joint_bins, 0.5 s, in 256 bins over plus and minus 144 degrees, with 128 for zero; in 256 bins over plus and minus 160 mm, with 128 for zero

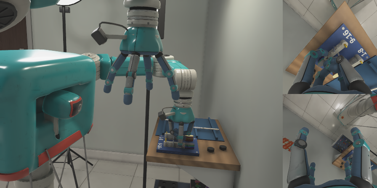R joints 117 56 -74 100 121 -99 -17, 405 -141 257, 0 0 -100, 0 100 0, 126, tips 0 -73 123, 72 0 123, 0 72 123, -72 0 123. L joints 85 52 -73 105 -89 87 -102, 457 173 28, 1 0 -100, -99 -14 -1, 0, tips 0 -12 105, 15 0 123, 0 16 78, -15 0 123. Torso joints 339. Base. Camera 546 -604 355, -28 94 -21, 96 29 3

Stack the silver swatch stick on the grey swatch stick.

128 128 128 128 128 128 128 255 128 128 128 128 128 128 128 128 128 128 128 128 129 129 129 128 130 130 130 0 128 128 129 128 128 128 128 128 128 128 128 128 128 128 128 128
